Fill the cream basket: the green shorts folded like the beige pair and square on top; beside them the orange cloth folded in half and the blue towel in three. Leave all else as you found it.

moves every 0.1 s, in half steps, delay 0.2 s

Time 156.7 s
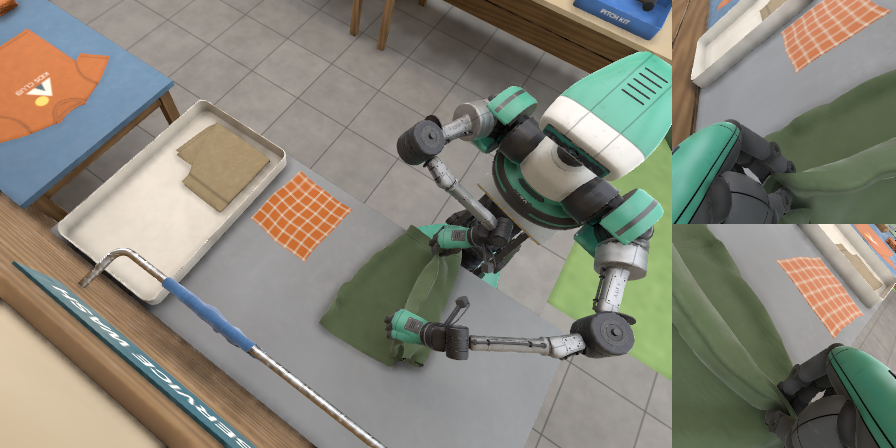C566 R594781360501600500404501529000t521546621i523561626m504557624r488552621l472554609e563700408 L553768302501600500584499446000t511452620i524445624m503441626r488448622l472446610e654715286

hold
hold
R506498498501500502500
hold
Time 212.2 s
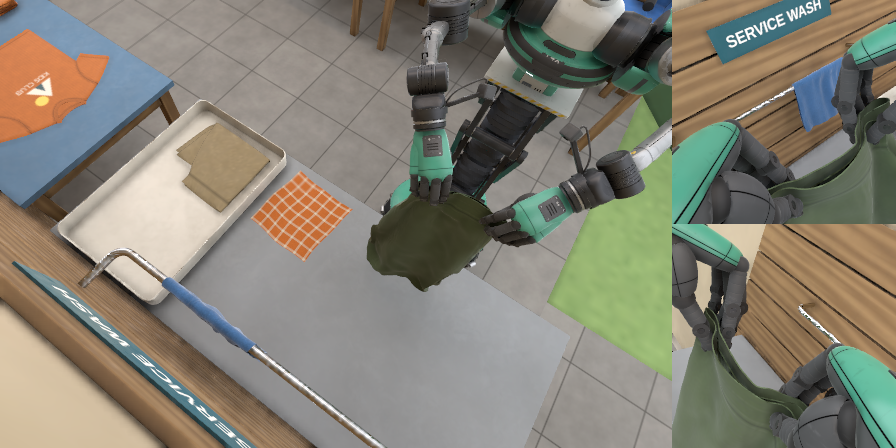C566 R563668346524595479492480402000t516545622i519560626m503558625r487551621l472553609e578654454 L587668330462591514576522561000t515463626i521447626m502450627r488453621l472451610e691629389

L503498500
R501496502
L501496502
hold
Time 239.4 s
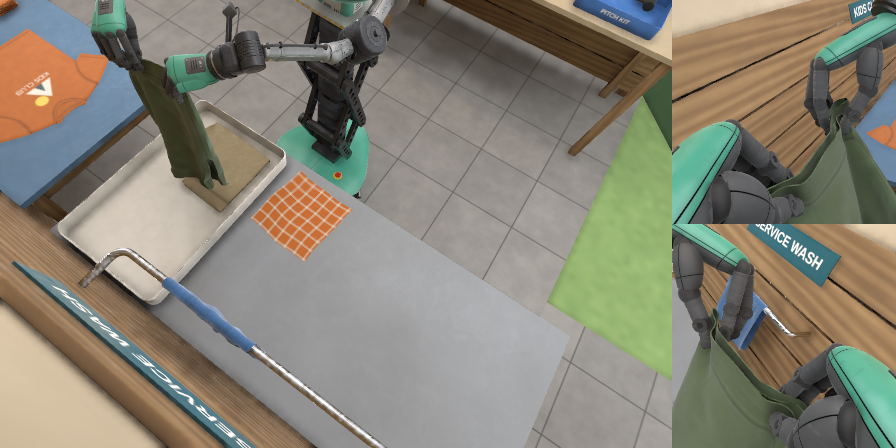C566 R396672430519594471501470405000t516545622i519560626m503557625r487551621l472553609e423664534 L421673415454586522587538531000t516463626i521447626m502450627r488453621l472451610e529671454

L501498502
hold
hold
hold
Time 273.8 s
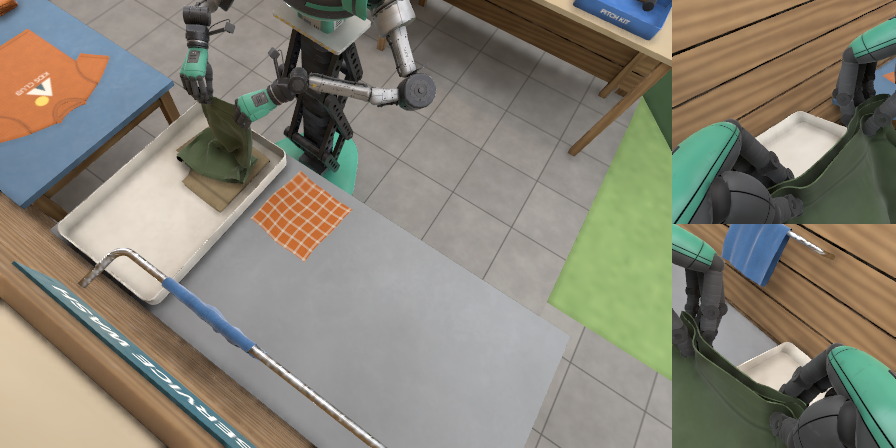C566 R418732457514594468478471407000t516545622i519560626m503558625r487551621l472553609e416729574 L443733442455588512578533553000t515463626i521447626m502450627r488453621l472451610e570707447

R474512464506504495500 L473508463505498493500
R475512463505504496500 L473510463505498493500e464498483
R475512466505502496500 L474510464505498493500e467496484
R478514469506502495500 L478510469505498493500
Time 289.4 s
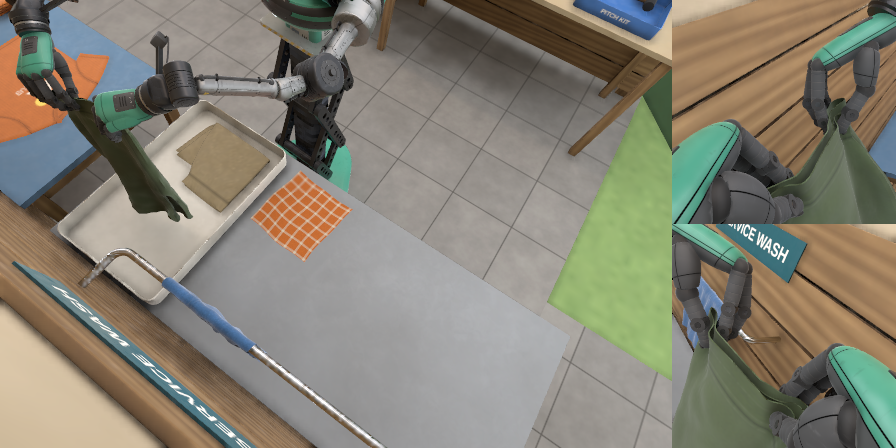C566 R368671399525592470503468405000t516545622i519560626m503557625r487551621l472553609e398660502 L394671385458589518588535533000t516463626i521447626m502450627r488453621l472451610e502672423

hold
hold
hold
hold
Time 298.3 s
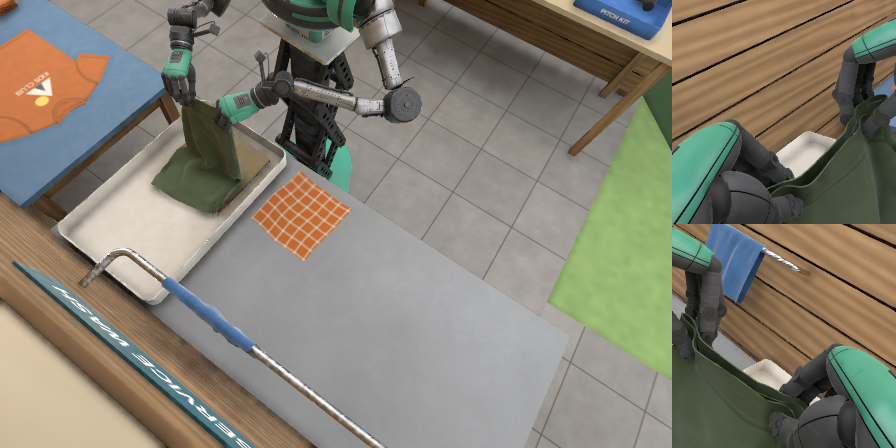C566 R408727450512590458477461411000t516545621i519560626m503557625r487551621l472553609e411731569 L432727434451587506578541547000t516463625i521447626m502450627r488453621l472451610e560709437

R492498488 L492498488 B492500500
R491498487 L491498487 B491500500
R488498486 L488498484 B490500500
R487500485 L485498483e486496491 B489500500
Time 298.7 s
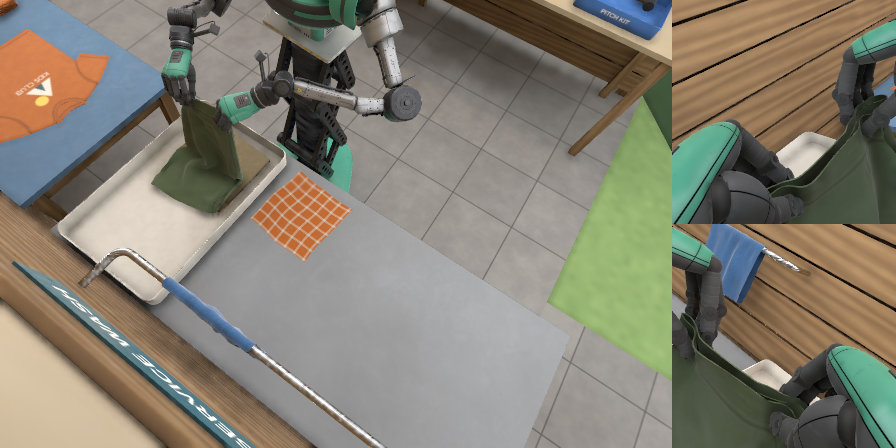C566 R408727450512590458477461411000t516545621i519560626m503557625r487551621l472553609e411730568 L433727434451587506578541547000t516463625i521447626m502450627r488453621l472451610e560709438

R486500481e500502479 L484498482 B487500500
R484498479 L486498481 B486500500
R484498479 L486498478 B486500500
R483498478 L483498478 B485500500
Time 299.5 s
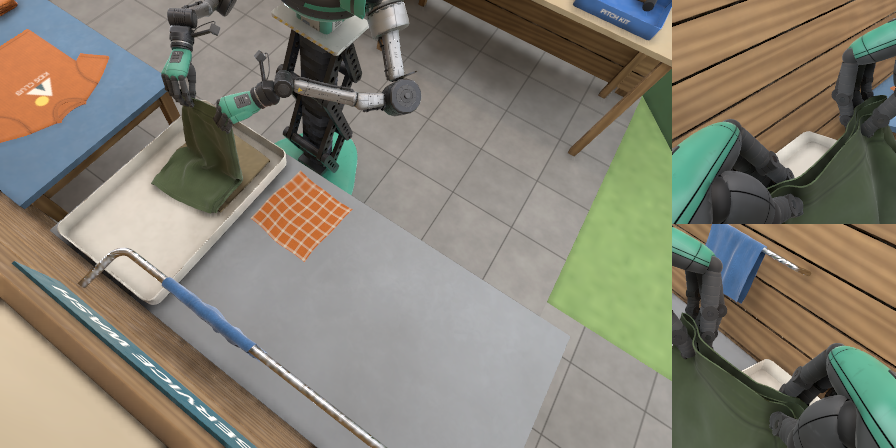C566 R408727450512590457477461411000t516545621i519560626m503557625r487551621l472553609e416729568 L433727434451587506579541546000t516463625i521447626m502450627r488453621l472451610e560709445

R479500473 L482500473 B482500500
R480498475 L481498472 B482500500
R480498475 L479498473 B483500500
R480498475 L480498475 B483500500
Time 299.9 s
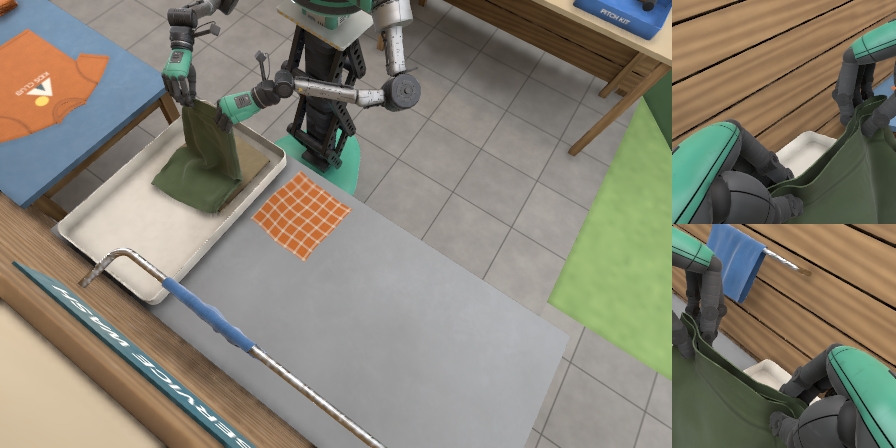C566 R408727451512590458477461411000t516545621i519560626m503557625r487551621l472553609e419728569 L433727434451587506579541546000t516463625i521447626m502450627r488453621l472451610e560709449

R479498473 L480500475 B483500500
R480498475 L480498475 B483500500
R482498476 L482498473 B484500500
R483498478 L482498476 B485500500
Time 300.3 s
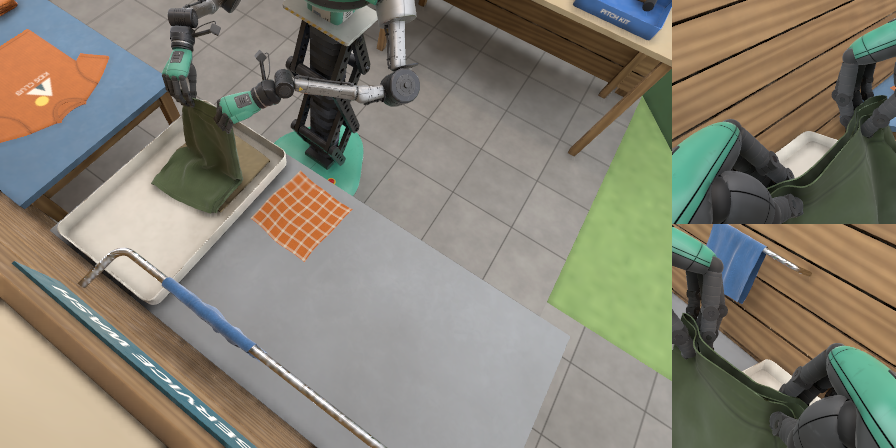C566 R408727451512590457477461411000t516545621i519560626m503557625r487551621l472553609e421726569 L433727434451587506579541546000t516463625i521447626m502450627r488453621l472451610e560708452

R483500478 L483498478 B485500500
R483500478 L484498479 B486500500
R484500479 L486500481 B487500500
R487498482 L487498482 B488500500
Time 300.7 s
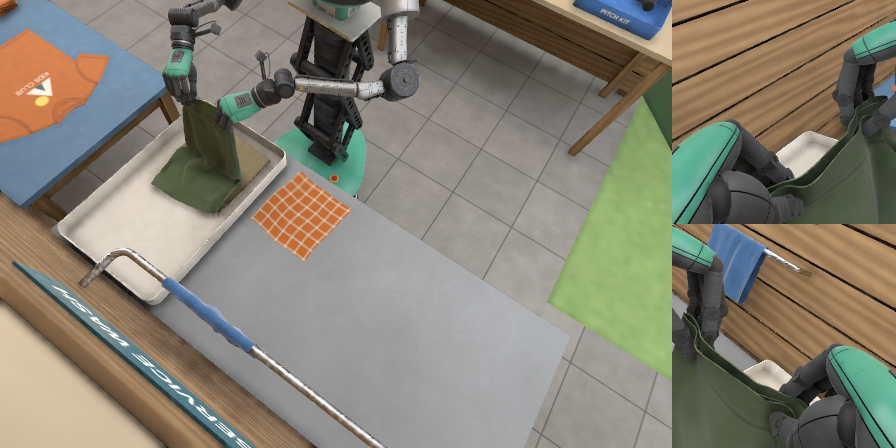C566 R409727451512590457477461411000t516545621i519560626m503557625r487551621l472553609e425724569 L433727435451587506579541546000t516463625i521447626m502450627r488453621l472451610e559707457

R488498484 L487500482 B489500500
R488498486 L488498486 B491500501
R489498488 L489498488 B492500501
R492500488 L491500487 B493500500
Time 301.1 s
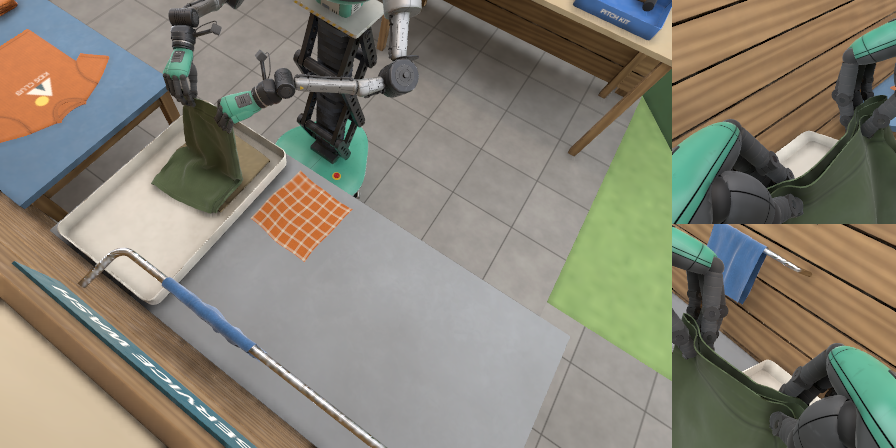C566 R409727451512590457477461411000t516545621i519560626m503557625r487551621l472553609e426723570 L433727435451587506579541546000t516463625i521447626m502450627r488453621l472451610e559707460

R492500491 L494500490 B494500499
R495498494 L496498493 B496500500
L497498497 B497500500
R499500498
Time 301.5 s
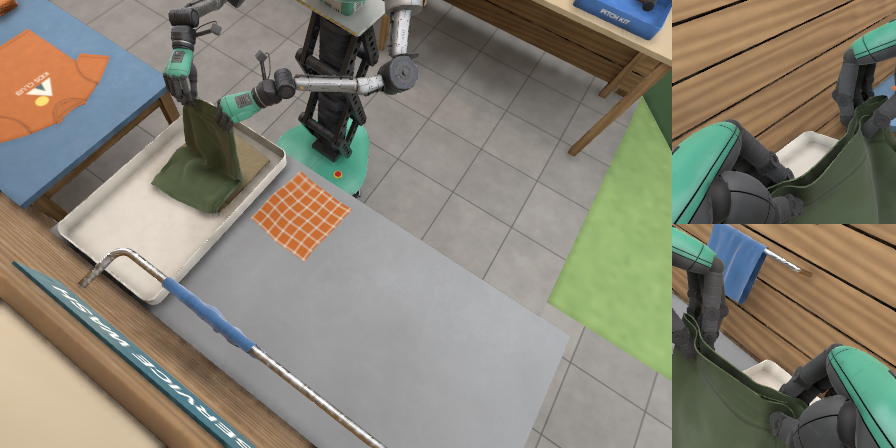C566 R409727451512590457477461411000t516545621i519560626m503557625r487551621l472553609e428722570 L433727434451587506579541546000t516463625i521447626m502450627r488453621l472451610e558706461

R499500498
hold
hold
hold
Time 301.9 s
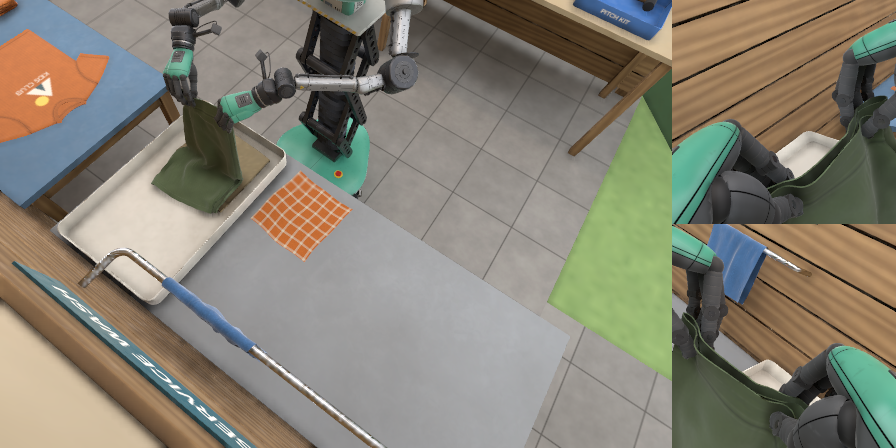C566 R409727451512590457477461411000t516545621i519560626m503557625r487551621l472553609e428721570 L433727435451587506578541546000t516463625i521447626m502450627r488453621l472451610e558706462

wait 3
R503500503 L503500503
R504500505 L504500505
R508500509 L508498509
R512498516 L512498514
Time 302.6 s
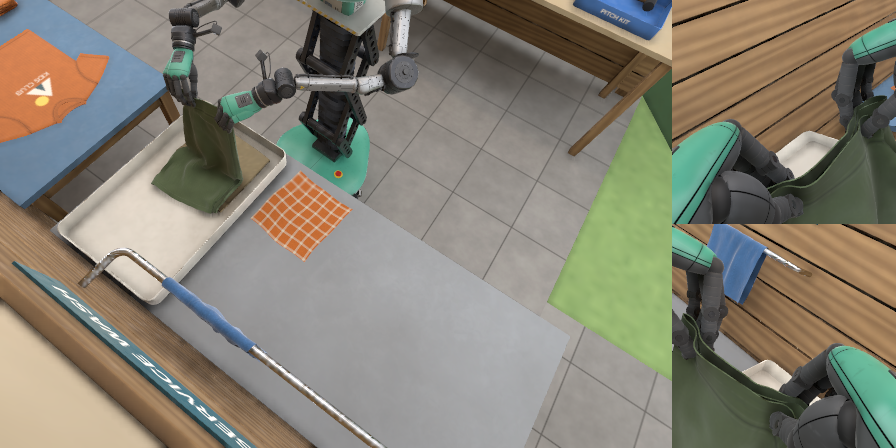C566 R409727451512590457477461411000t516545621i519560626m503557625r487551621l472553609e428721570 L433727435451587506578541546000t516463625i521447626m502450627r488453621l472451610e558706462

R516500521500502500500 L516500518500502500500
R518500524 L517500522
R522500526 L521500524
R524498527 L524500527500502500500
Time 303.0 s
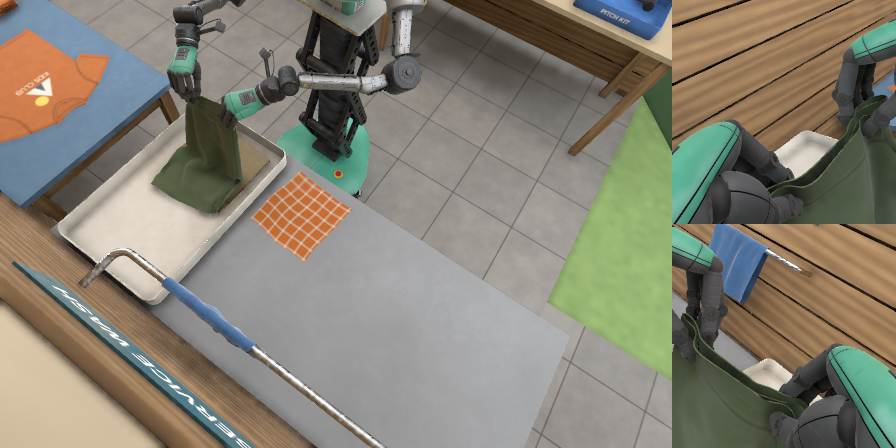C566 R412727455511590457476461411000t516545621i519560626m503557625r487551621l472553609e429724574 L436727438451587506579541546000t516463625i521447626m502450627r488453621l472451610e562707463

R526500530503502500500 L525502529
R526500533 L526502530501502502500
R528500534500502500500 L528502532
R528500534500502500500 L529502533500502500500
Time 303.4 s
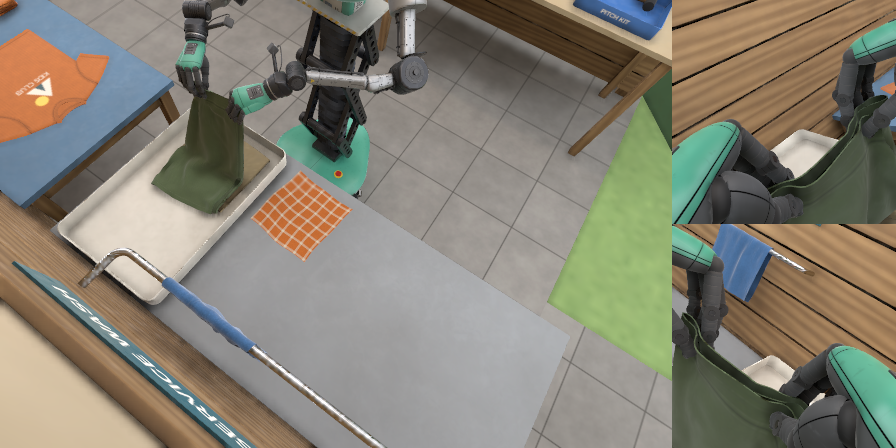C566 R417727460511590458476461411000t516545621i519560626m503557625r487551621l472553609e430726578 L441727443451587506579541545000t516463625i521447626m502450627r488453621l472451610e567708464

R530500535 L528502534500502500500
R530500535500502500500 L528502534
R529500533500502500500 L528502532502502499500
R526500533 L528500532500504500500
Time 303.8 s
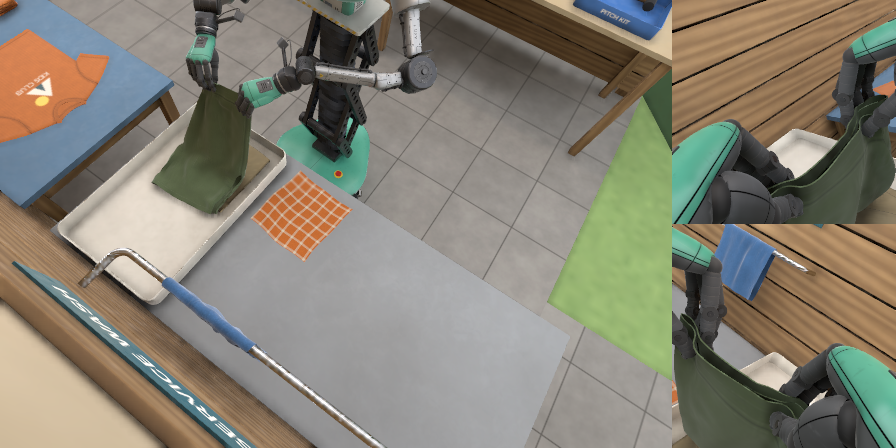C566 R423728468510590458475461412000t516545621i519560626m503558625r487551621l472553609e433729586 L447728451450586507579542545000t516463625i521447626m502450627r488453621l472451610e575709466

R525500531 L526500530
R524500530503502500500 L522502528
R522500528 L521502524503502500500
R521500524 L520500523
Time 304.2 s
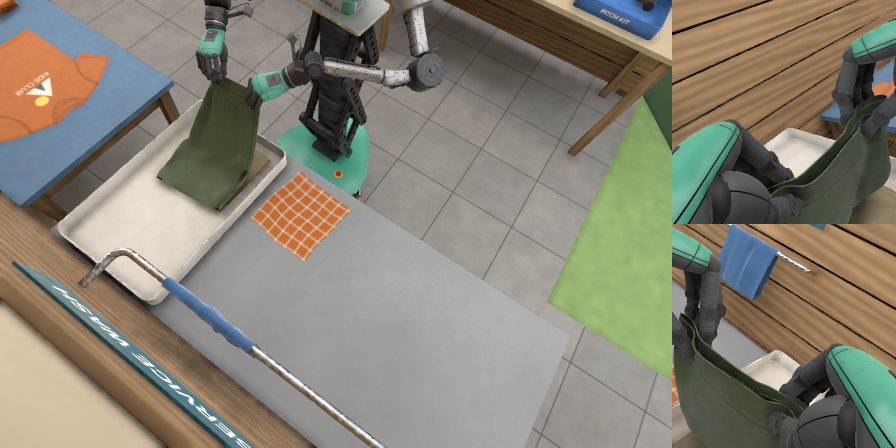C566 R428728474509590458474461412000t516545621i519560626m503558625r487551621l472553609e435730591 L452728457450586508580542543000t516463625i521447626m502450627r488453621l472451610e580708468

R517498520500500500500 L517500520
R515498517 L513500515
R509498513500502500500 L509502511
R505500509 L507500508
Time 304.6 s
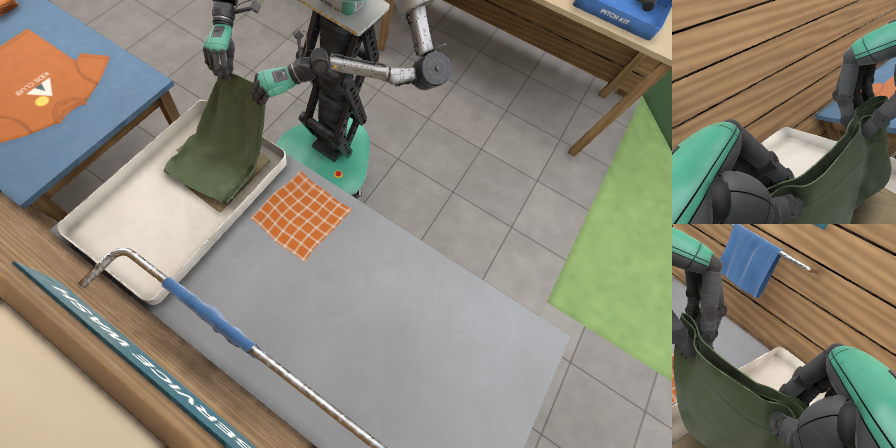C566 R433728479509590458473462412000t516545621i519560626m503558625r487551621l472553609e438731596 L456729461450586510580541544000t516463625i521447626m502450627r488453621l472451610e585708469

hold
hold
hold
hold
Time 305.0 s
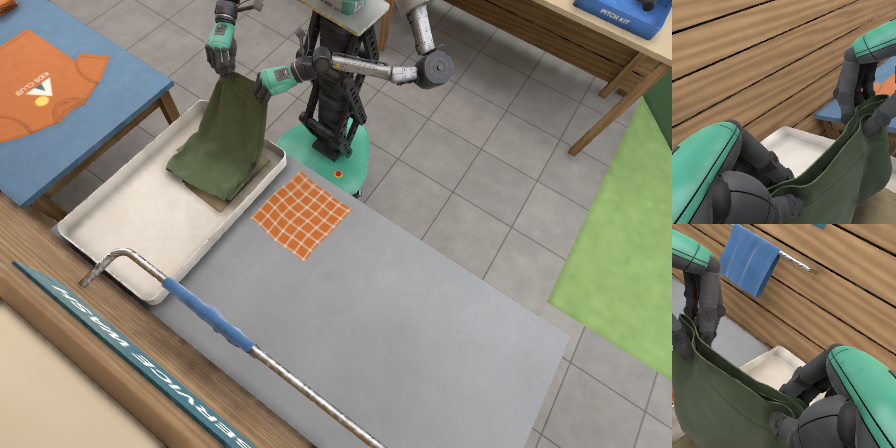C566 R433728480509590458473462412000t516545621i519560626m503558625r487551621l472553609e438732597 L457729462450586510580541543000t516463625i521447626m502450627r488453621l472451610e586708470

hold
hold
hold
hold
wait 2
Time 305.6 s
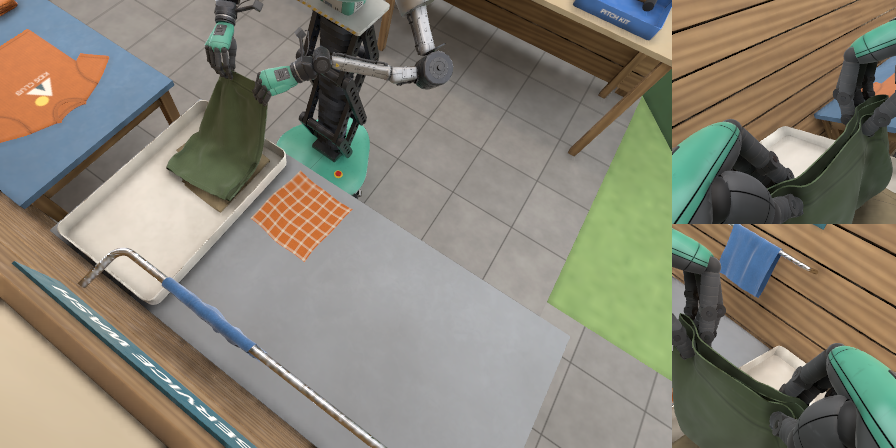C566 R433728480509590458473462412000t516545621i519560626m503558625r487551621l472553609e438732597 L457729462450586510580541543000t516463625i521447626m502450627r488453621l472451610e586708470

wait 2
R503498503 L503498503
R507498505 L507500505500502500500
R514500509 L512500508
R516500512 L515500511
R522498516500502500500 L519500513498502501500
R523498517 L522500516
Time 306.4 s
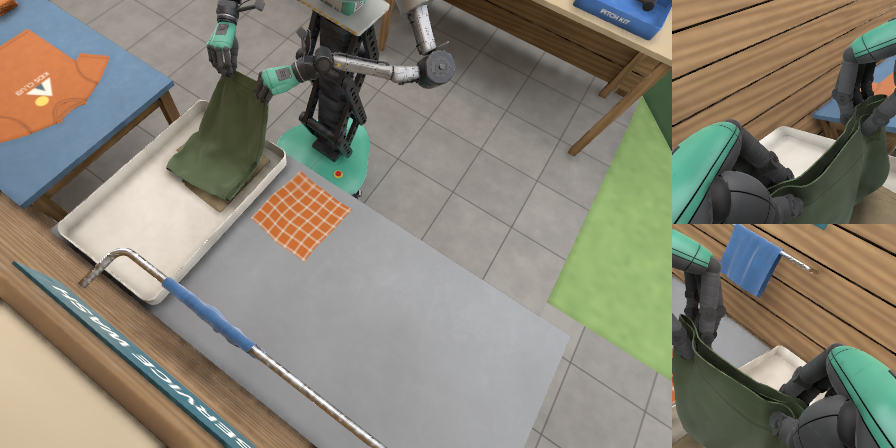C566 R435728481508591458473462412000t516545621i519560626m503558625r487551621l472553609e439732598 L458729463450586510580541543000t516463625i521447626m502450627r488453621l472451610e587707470

R523500517500502500500 L522502516500502500500
R523502517 L522502516
R522502516500502500500 L519502513500502500500
R519500513 L518502511500504500500
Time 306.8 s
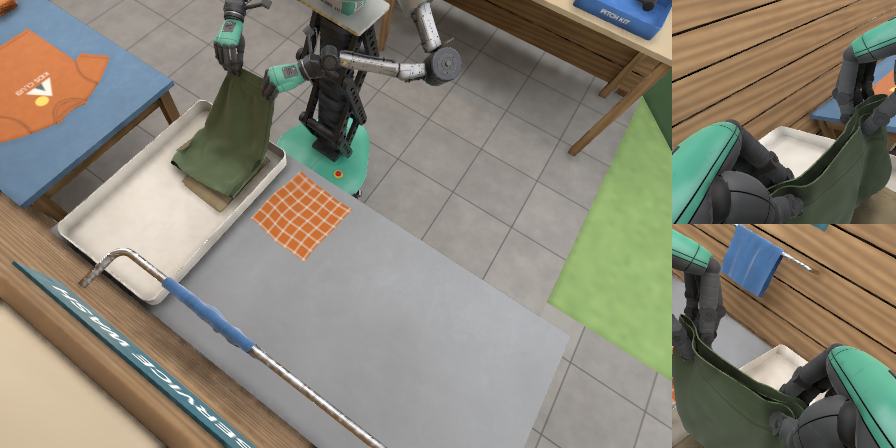C566 R440729485508590458472462412000t516545621i519560626m503558625r487551621l472553609e442733602 L463729467450586510581542542000t516463625i521447626m502450627r488453621l472451610e592705471

R514500509501502502500 L512502508
R508502506501502502500 L508504506500502500500
R503506503 L503508503
R500510500502500499500 L500512500502498499500
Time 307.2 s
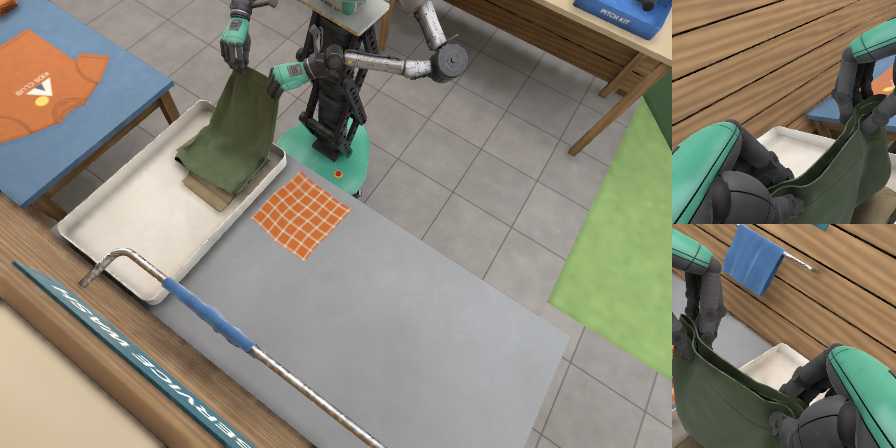C566 R443729487507591459471462412000t516545621i519560626m503558625r487551621l472553609e444734603 L466730468450586511581542540000t516463625i521447626m502450627r488453621l472451610e595703472

R495518497502498499500 L496516498502496499500
R493522495502496499500 L495522497500496497500
R490526495502496499500 L495526497500496497500
R490526495502496499500 L493526498500494497500
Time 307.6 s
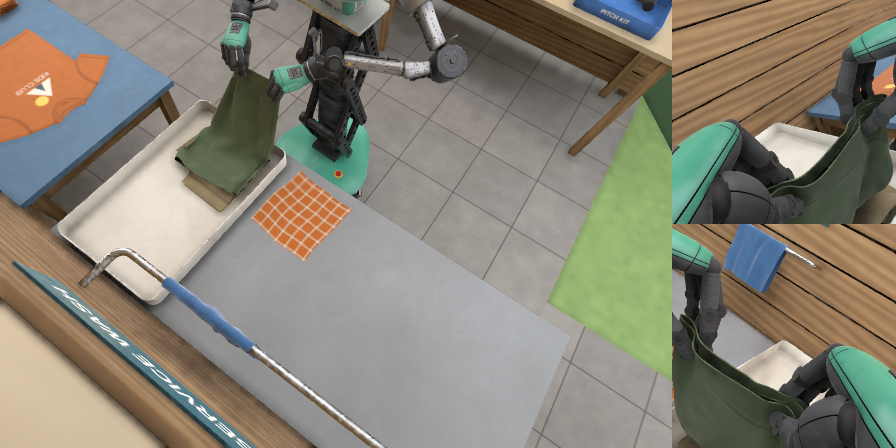C566 R443732486507591459471463412000t516545621i519560626m503558625r487551621l472553609e445734604 L466733468450586511581541542000t516463625i521447626m502450627r488453621l472451610e595704473

R490526495502496499500 L493526498502494499500
R492524497 L495522497502496499500
R493518495502498499500 L496516498502496499500
R497512497 L499512498
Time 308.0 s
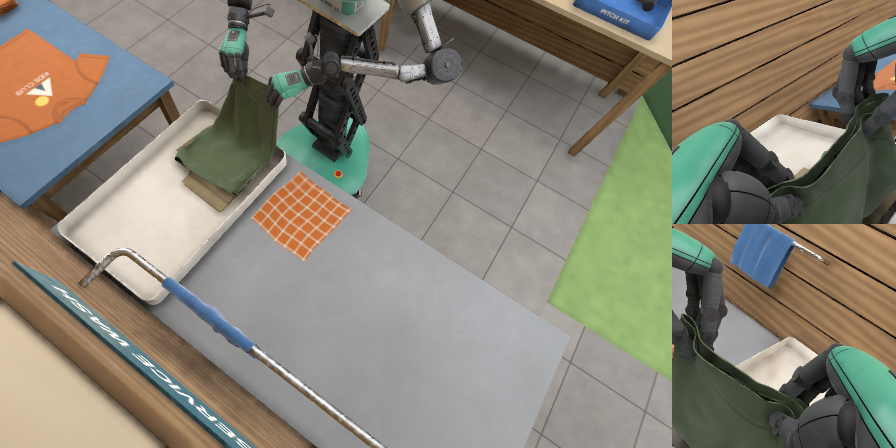C566 R441738485509591461473464411000t516545621i519560626m503558625r487551621l472553609e443733605 L464739468452587510580539545000t516463625i521447626m502450627r488453621l472451610e593709475

R499504498
hold
hold
hold
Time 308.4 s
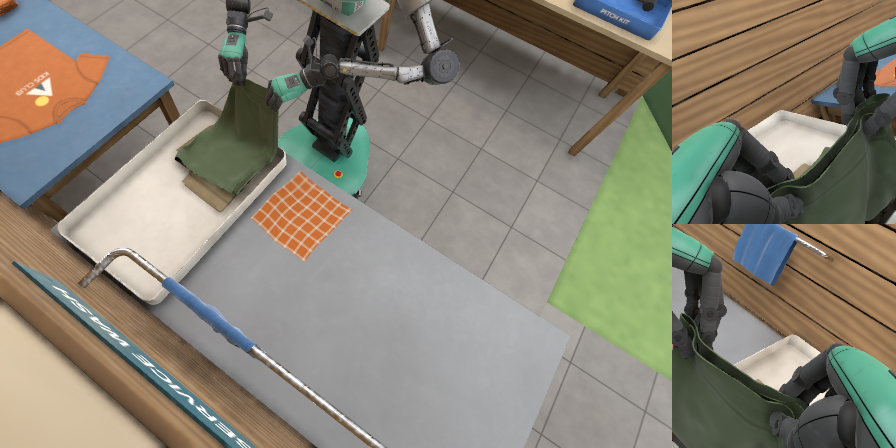C566 R440740485510592461474465410000t516545621i519560626m503558625r487551621l472553609e443733605 L464741467452587510580539546000t516463625i521447626m502450627r488453621l472451610e592710476

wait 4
B502500500
B509500500
B519500500
B528500500
B534500500
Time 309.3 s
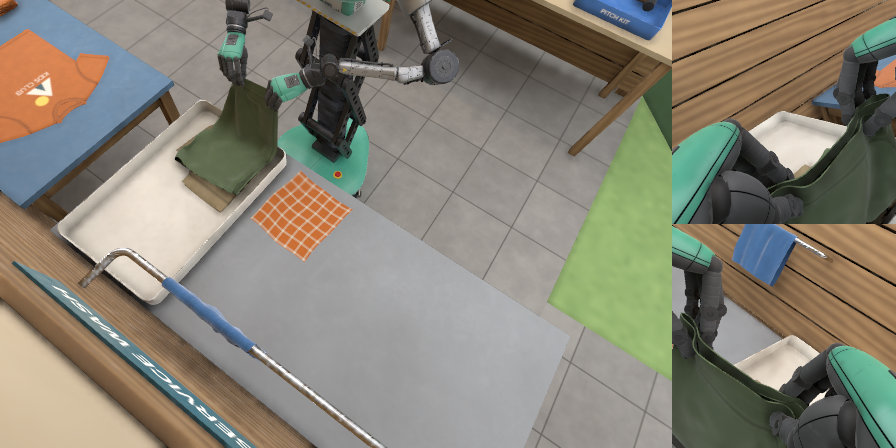C566 R439740484510591461474464410000t516545621i519560626m503558625r487551621l472553609e442733604 L463740467452587509579539546000t516463625i521447626m502450627r488453621l472451610e591710475

B538500500
B538500500
B535500499
B529500499
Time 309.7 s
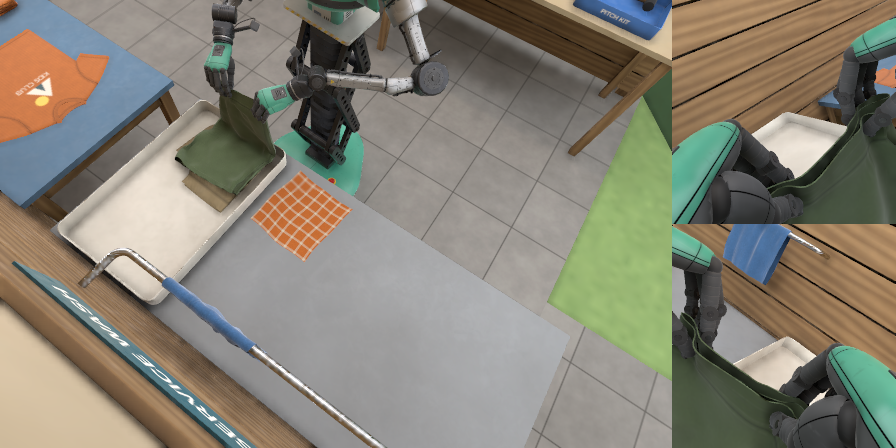C566 R428740469510592461474465410000t516545621i519560626m503557625r487551621l472553609e431733590 L452741452452587510580539546000t516463625i521447626m502450627r488453621l472451610e581710461

B521500500
B511500500
hold
hold
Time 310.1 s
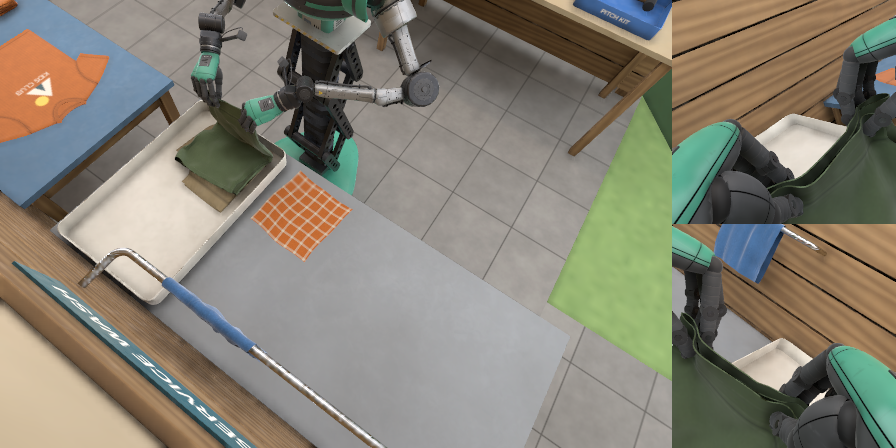C566 R422741462510592462474465410000t516545621i519560626m503557625r487551621l472553609e426733584 L446741445452587510580539546000t516463625i521447626m502450627r488453621l472451610e575710454

hold
hold
hold
hold
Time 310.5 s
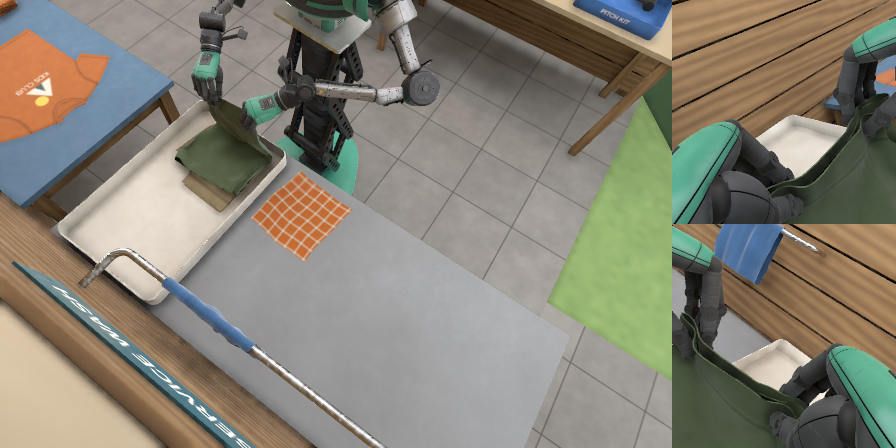C566 R423740463510592461474465410000t516545621i519560626m503557625r487551621l472553609e426733583 L447740446452587510580539546000t516463625i521447626m502450627r488453621l472451610e575710454

hold
R497502497 L497502497502500499500
R495504491502500499500 L493504492
R486510481505500496500 L487508482505498496500
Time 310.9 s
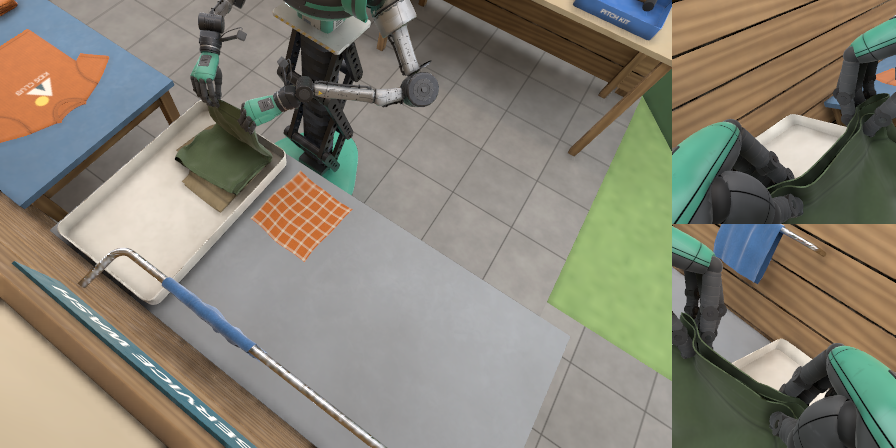C566 R422740462510592461474465410000t516545621i519560626m503557625r487551621l472553609e426733583 L446741445452587510580539546000t516463625i521447626m502450627r488453621l472451610e575710453

R479516470507500496500 L481514472505496493500
R473522463509500495500 L474520464506496492500
R469524458509500492500 L470522460508496491500
R467526457509500492500 L470524460508494491500
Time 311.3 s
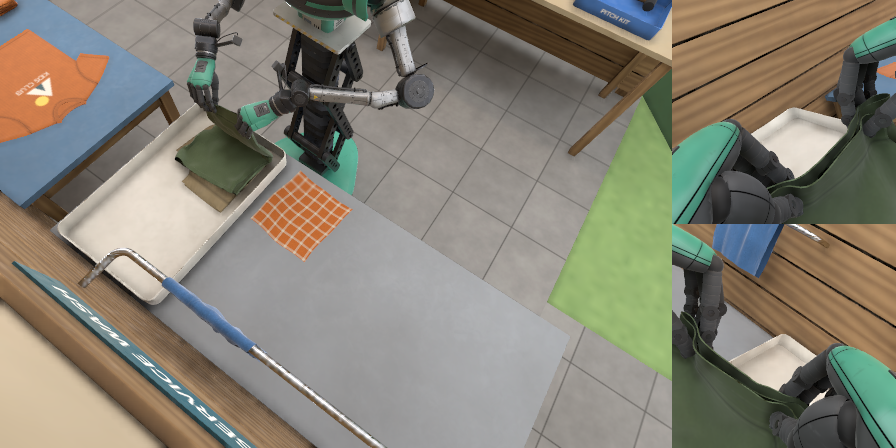C566 R419744457513593466473470409000t516545621i519560626m503557625r487551621l472553609e423733576 L442744440456589512580533549000t516463625i521447626m502450627r488453621l472451610e569712451

R470528457510500494500 L470524460509494492500
R472530458510500494500 L471528461509494492500
R471530461509500495500 L473526463508494491500
R472530466509502495500 L475530466508494491500
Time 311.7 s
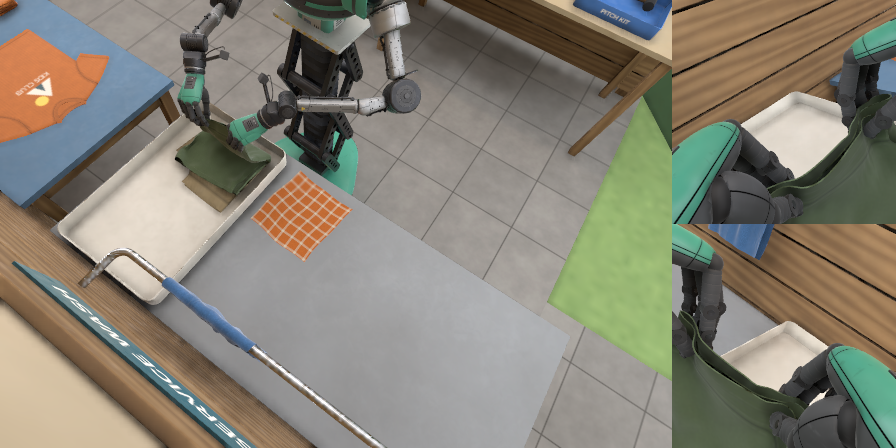C566 R413749449518594472471477407000t516545621i519560626m503557625r487551621l472553609e421732568 L437749433460590516581526553000t515463625i521447626m502450627r488453621l472451610e562713449

R477532467509504495500 L475532466509496492500
R477538467510504494500 L475536466509496492500
R475542466510504494500 L477540467509496492500
R477544467510504494500 L476542470509494492500
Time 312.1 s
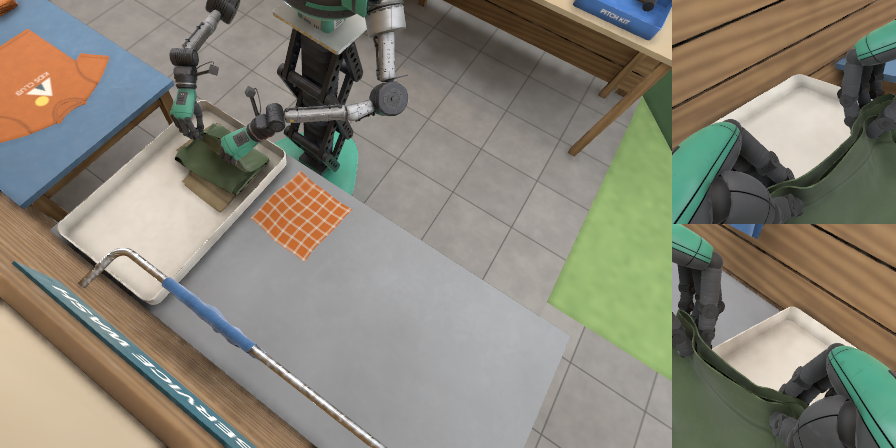C566 R407757441522595479469486406000t516545622i519560626m503557625r487551621l472553609e419729556 L431757425466592521580516558000t515463625i521447626m502450627r488453621l472451610e550715447

R478544472512506495500 L476542470510494494500
R480542475510506496500 L479542473509496492500
R483540478509504495500 L483542478508496493500
R486540481509502495500e494480466 L486540481506496495500
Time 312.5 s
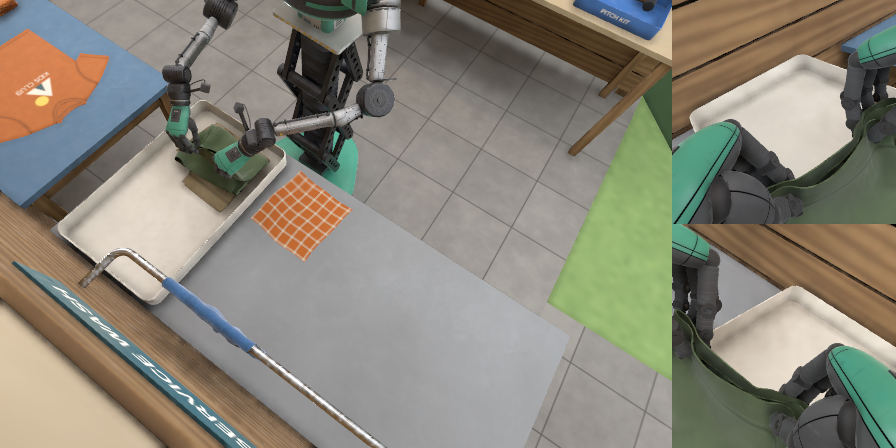C566 R402767435526596486465496406000t516545622i519560626m503557625r487551621l472553609e419726546 L426766419471592527579507561000t515463625i521447626m502450627r488453621l472451610e540715447

R488540484507502496500e486476469 L488540484508498493500
R487540485507502496500e491478468 L488540486508500493500
R485542486509502495500 L488542486508500493500
R488542486509502495500 L489544488508498493500
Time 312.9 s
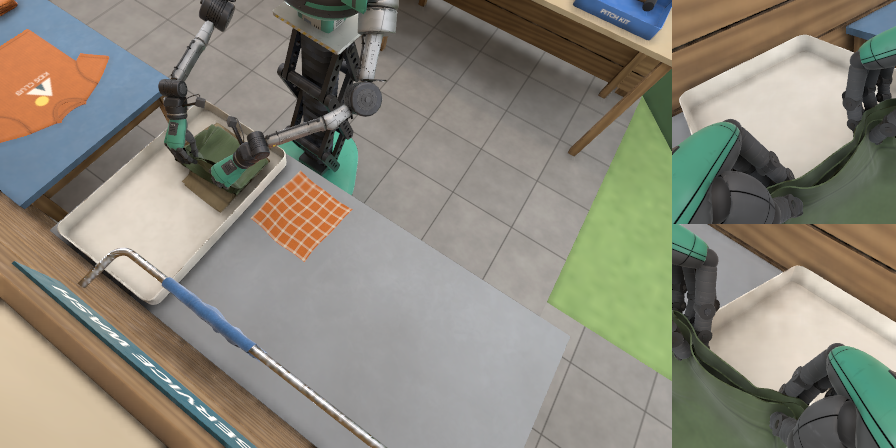C566 R399775432529595490464502407000t516545622i519560626m503557625r487551621l472553609e417723541 L424773415474592531578501562000t515463625i521447626m502450627r488453621l472451610e534715447

R491538487507502496500 L489538488507498496500
R494534490506502498500 L492536491507500496500
R493530492506502498500 L493530492505500496500
R493522495 L495520494
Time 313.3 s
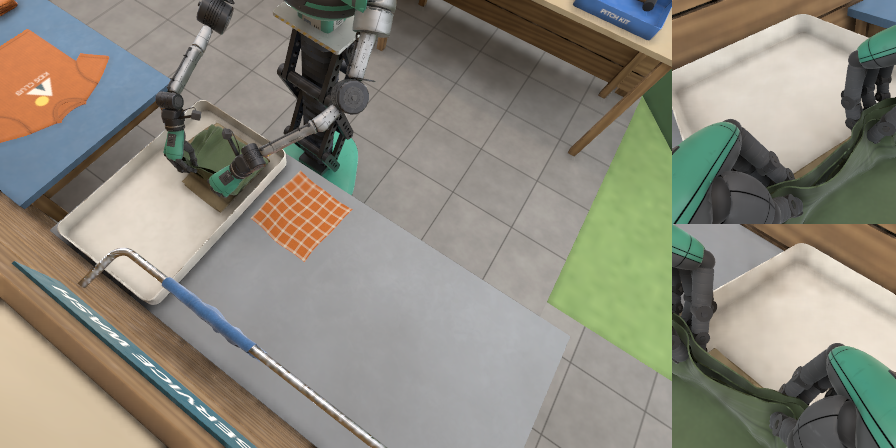C566 R397783429533594496463509408000t516545622i519560626m503557625r487551621l472553609e418718532 L421782413477590536578494563000t515463625i521447626m502450627r488453621l472451610e525715449

R497512497503500500500 L496512495502498499500
R499506498
L500502500
hold
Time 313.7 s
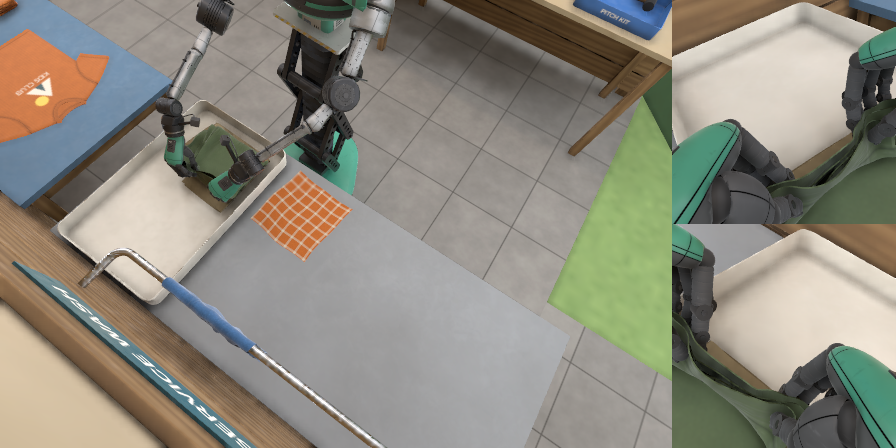C566 R396787428533594498462511408000t516545622i519560626m503557625r487551621l472553609e420714526 L420786412479590538577492563000t515463625i521447626m502450627r488453621l472451610e518714451

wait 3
R501500502
R500502503 L501500502
hold
hold
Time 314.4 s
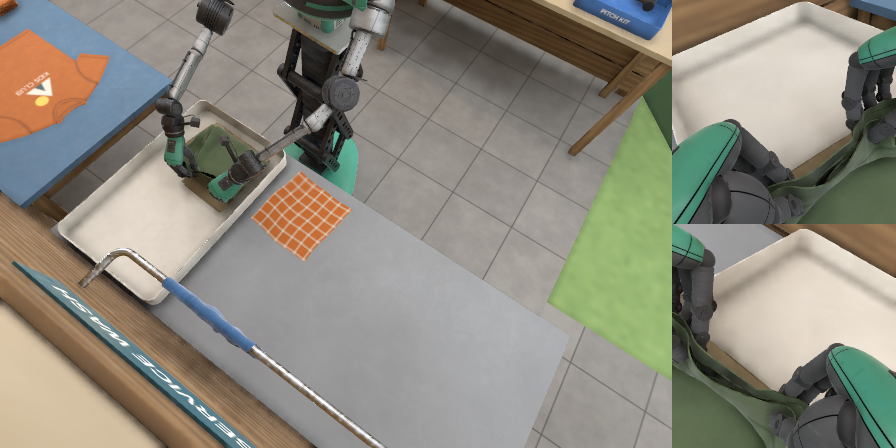C566 R396788428533594498462511408000t516545622i519560626m503557625r487551621l472553609e420714525 L420787412479590538577492563000t515463625i521447626m502450627r488453621l472451610e518714451

L500500500
L500500500502500499500
hold
hold
hold
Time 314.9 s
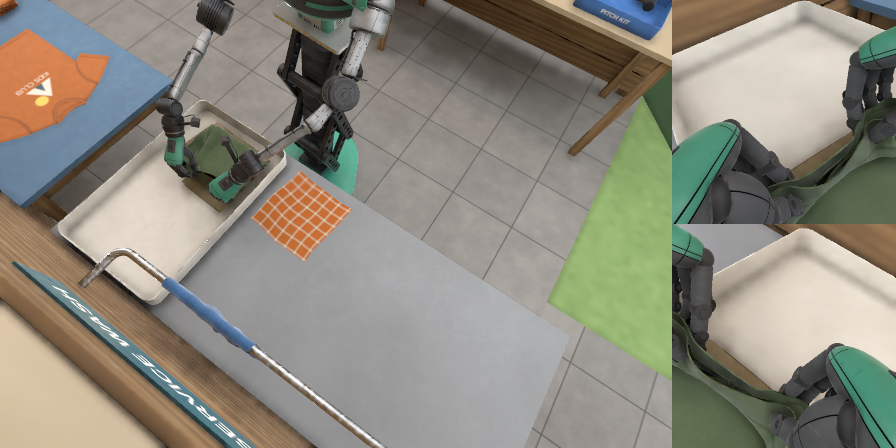C566 R396788428533594498462511408000t516545622i519560626m503557625r487551621l472553609e420714525 L420787412479590538577491563000t515463625i521447626m502450627r488453621l472451610e518714451

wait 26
R500498500 L500498500
hold
Re495514507 Le509506492
Re494524511 Le515512490
R501500502e493532514 Le515520490
Re492532512 L500494500e516522491
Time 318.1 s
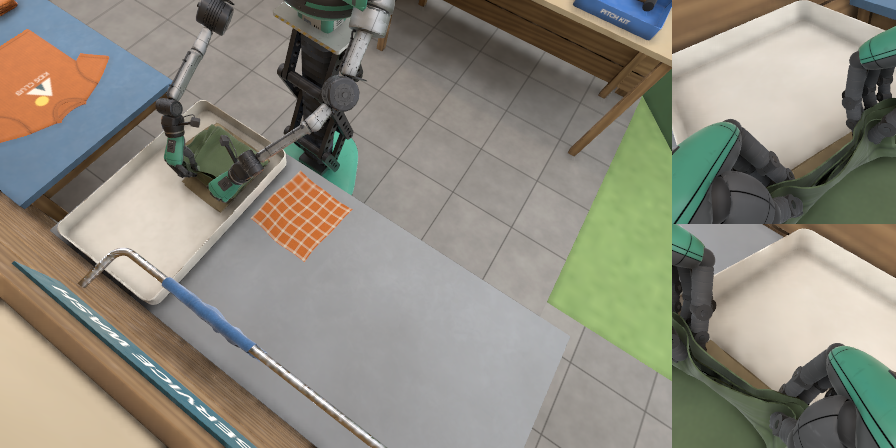C566 R396788428533594498462511408000t516545622i519560626m503557625r487551621l472553609e419716526 L420787412479590538577491563000t515463625i521447626m502450627r488453621l472451610e519715450

Re491534514 Le516524488
Re488538513 Le518528487
Re488542513 Le517530485
Re488544513 L500496497e518532484
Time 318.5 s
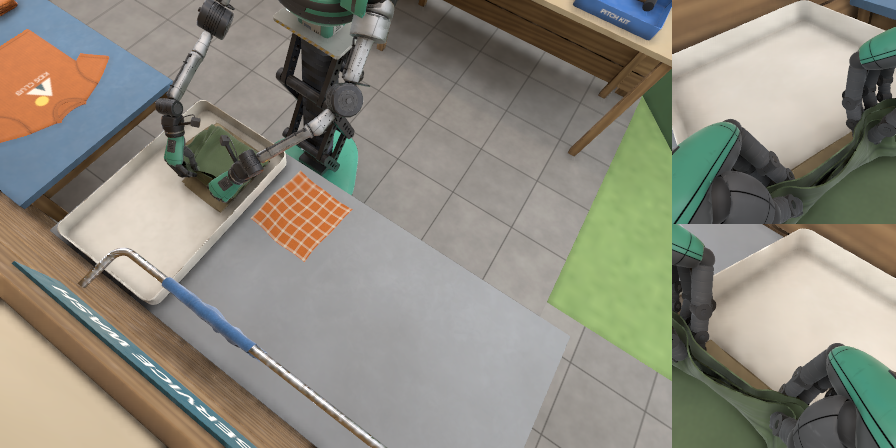C566 R396788428533594498462511408000t516545622i519560626m503557625r487551621l472553609e417723529 L421787412479590538577491563000t515463625i521447626m502450627r488453621l472451610e522720448

Re488546511 Le518534484
Re487546509 L500496500e518536484
R497496500e485546508 Le515536484
Re487546506 Le515536484
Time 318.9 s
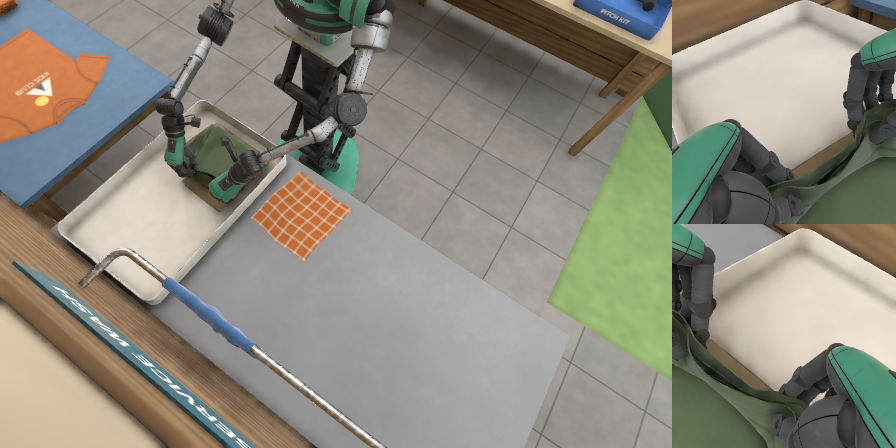C566 R396788428533594498462511408000t516545622i519560626m503557625r487551621l472553609e415733532 L421787412479590538577491563000t515463625i521447626m502450627r488453621l472451610e526727444

Re486546505 L500496500e512536484
Re486544505 Le511536485
Re486542502 Le510536484
Re486544502 Le508536485
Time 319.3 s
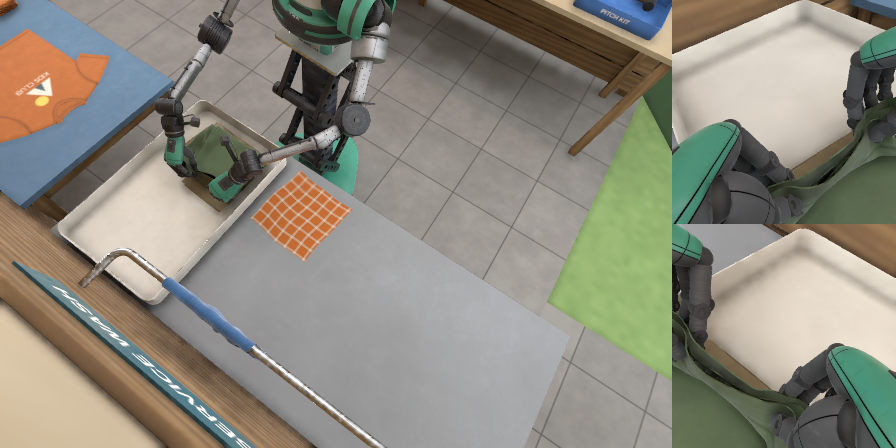C566 R396788428533594498462511408000t516545622i519560626m503557625r487551621l472553609e413740533 L421786412479590538577491563000t515463625i521447626m502450627r488453621l472451610e528733442

R500498503502502499500e486544499 Le507536483
R500498500e486542499 Le507534483
R500498500500500500500e486540496 Le505534485
R500500500e486540496 L500500500e505534485
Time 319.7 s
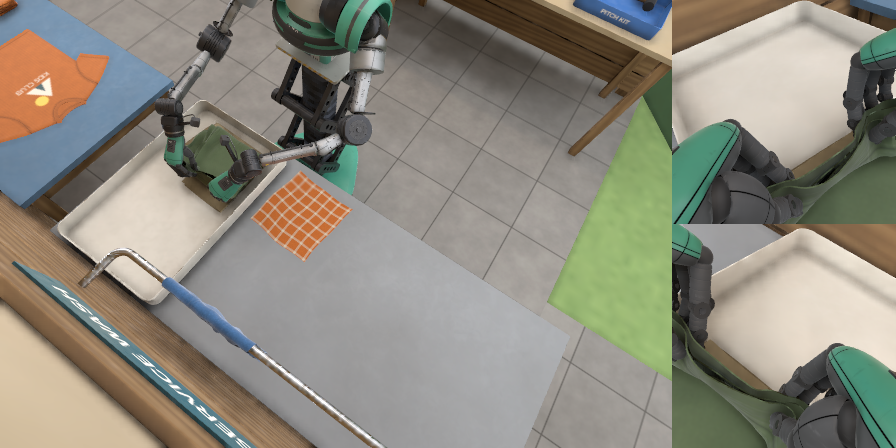C566 R396788428533594498462511408000t516545622i519560626m503557625r487551621l472553609e410750533 L420786412479590538577491563000t515463625i521447626m502450627r488453621l472451610e530741438

Re488538495 L500500500499502498500e504532486
Re489532494 Le502528487
R500500500e490526495 L500498500500500500500e502522490
Re492520497 L501502502e503518492
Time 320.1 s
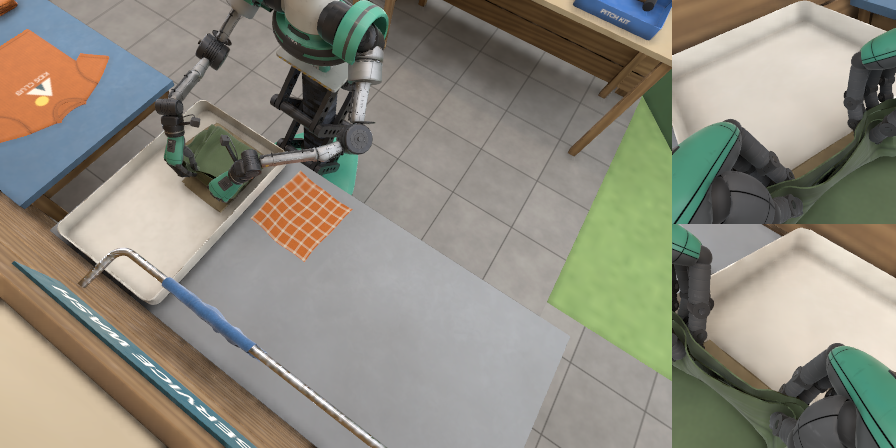C566 R396788428533594498462511408000t516545622i519560626m503557625r487551621l472553609e407758532 L421787412479590538577491563000t515463625i521447626m502450627r488453621l472451610e531748435

Re495518497 Le502516493
R498502501
Re499510498 Le499508496
hold
